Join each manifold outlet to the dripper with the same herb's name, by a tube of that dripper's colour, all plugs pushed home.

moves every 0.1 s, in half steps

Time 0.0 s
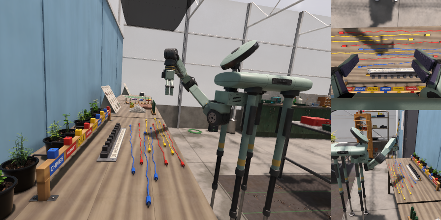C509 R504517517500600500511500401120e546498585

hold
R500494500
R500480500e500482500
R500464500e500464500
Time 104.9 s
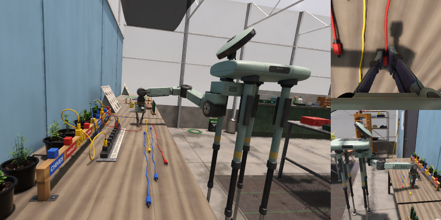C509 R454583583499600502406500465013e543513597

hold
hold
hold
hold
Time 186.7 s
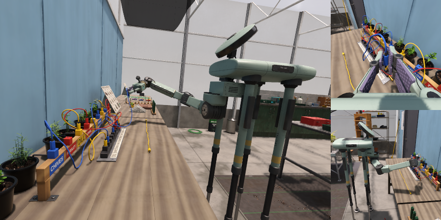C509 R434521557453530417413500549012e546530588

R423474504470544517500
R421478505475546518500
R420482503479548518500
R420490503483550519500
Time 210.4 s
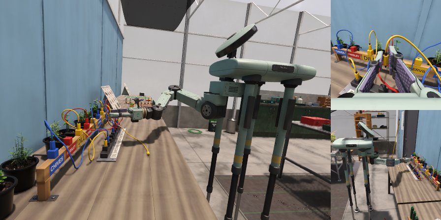C509 R435544461411503454454498589012e518516571

R499518503
R497540503501500502500
R496556501
R498562501
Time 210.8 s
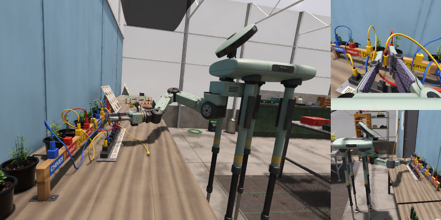C509 R435551461411502454454497589012e517522571

R500562500
R500556500
R503538497
R506520494
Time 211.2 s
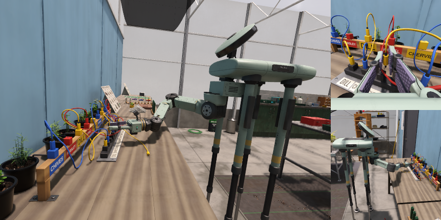C509 R435562461411502454454497589012e515532571

R509508488
R509504488
R505500492
hold
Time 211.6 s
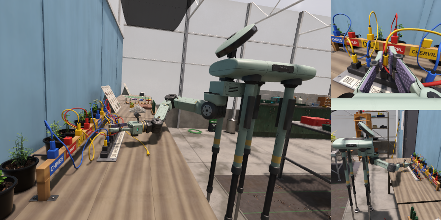C509 R436563459411502454454497589012e514533570

hold
hold
hold
hold
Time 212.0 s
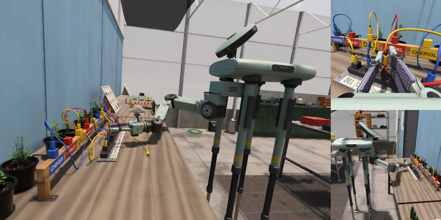C509 R437563459411502454454497589012e514533570

hold
hold
hold
hold
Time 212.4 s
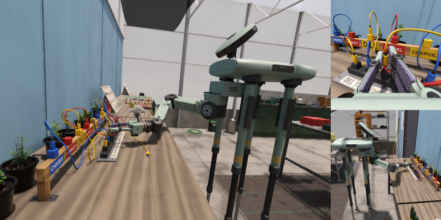C509 R436563459411502454454497589012e514533570

hold
hold
hold
hold
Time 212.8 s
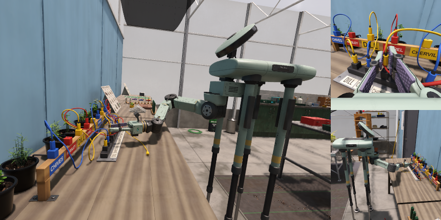C509 R436563459411502454454497589012e514533570

hold
hold
hold
hold
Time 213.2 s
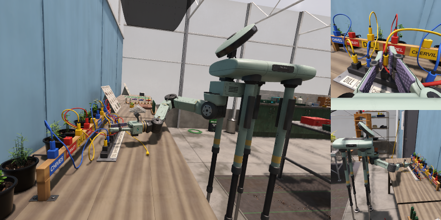C509 R436563459411502454454497589012e514533570

hold
R497474503
R496446506
R498424507
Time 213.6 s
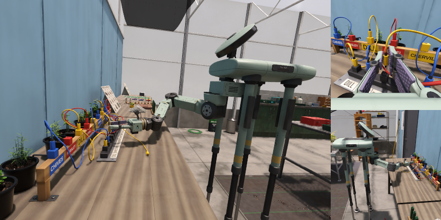C509 R436558459411502454454497589012e514529570

R505422509
R522432513
R541450519
R561482527
